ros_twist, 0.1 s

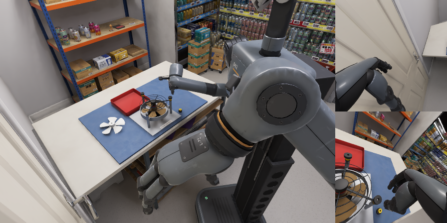R 333 -468 206, 2 1 -100, -6 -100 -1, 30, tips 17 23 123, 26 70 124, 6 70 124, -13 41 67. L 429 416 615, 0 0 -100, -100 0 0, 96, tips 17 13 122, 29 -106 123, 6 -107 125, -18 -107 121. Base. Camera 459 601 946, -6 -76 -65, -99 12 -5

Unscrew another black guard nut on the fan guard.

right_twist: {linear: {x: 0.072, y: 0.003, z: -0.017}, angular: {x: 0.00, y: -0.01, z: -0.44}}
right_gripper: {position: 0.031}
right_thumb: {thumb_x: 0.000, thumb_y: 0.000, thumb_z: 0.000}
right_index: {index_x: 0.000, index_y: 0.000, index_z: 0.000}
right_middle: {middle_x: 0.000, middle_y: 0.000, middle_z: 0.000}
right_ring: {ring_x: 0.000, ring_y: 0.000, ring_z: 0.000}
left_twist: {linear: {x: 0.000, y: 0.000, z: 0.000}, angular: {x: 0.00, y: 0.00, z: 0.00}}
left_gripper: {position: 0.096}
left_thumb: {thumb_x: 0.000, thumb_y: 0.000, thumb_z: 0.000}
left_index: {index_x: 0.000, index_y: 0.000, index_z: 0.000}
left_middle: {middle_x: 0.000, middle_y: 0.000, middle_z: 0.000}
left_ring: {ring_x: 0.000, ring_y: 0.000, ring_z: 0.000}
cmd_vel: {linear: {x: 0.000, y: 0.000}, angular: {z: 0.00}}
